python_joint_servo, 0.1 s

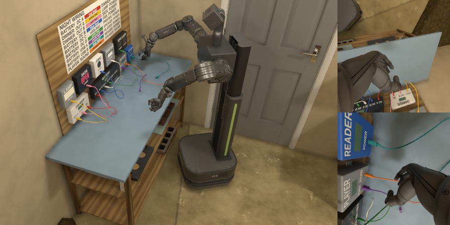R joints 50 91 -70 93 -76 41 -41, 489 -497 903, 80 46 -39, -28 -30 -91, 20, tips 14 17 91, 14 62 92, 5 37 62, -9 34 56, -18 33 50. L joints -46 137 25 130 40 -49 -69, 525 246 993, 98 8 -19, 19 1 98, 12, tips 14 -22 91, 14 -57 91, 5 -36 62, -8 -34 56, -18 -33 50. Torso joints 711. Base. Camera 714 1647 2120, -17 -75 -64, -98 20 3
right.servo_j([0.864, 1.586, -1.224, 1.619, -1.321, 0.723, -0.716])
right.gripper.move(0.020)
right.move_thumb(0.014, 0.017, 0.091)
right.move_index(0.014, 0.062, 0.092)
right.move_middle(0.005, 0.037, 0.062)
right.move_ring(-0.009, 0.034, 0.056)
right.move_little(-0.018, 0.033, 0.050)
left.servo_j([-0.799, 2.389, 0.442, 2.275, 0.697, -0.850, -1.208])
left.gripper.move(0.012)
left.move_thumb(0.014, -0.022, 0.091)
left.move_index(0.014, -0.057, 0.091)
left.move_middle(0.005, -0.036, 0.062)
left.move_ring(-0.008, -0.034, 0.056)
left.move_little(-0.018, -0.033, 0.050)
torso.move(0.711)
base.move(0.000, 0.000, 0.000)

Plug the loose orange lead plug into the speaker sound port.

right.servo_j([0.836, 1.510, -1.237, 1.528, -1.444, 0.671, -0.716])
right.move_ring(-0.009, 0.034, 0.055)
right.move_little(-0.018, 0.032, 0.050)
left.move_thumb(0.014, -0.022, 0.090)
left.move_ring(-0.008, -0.034, 0.055)
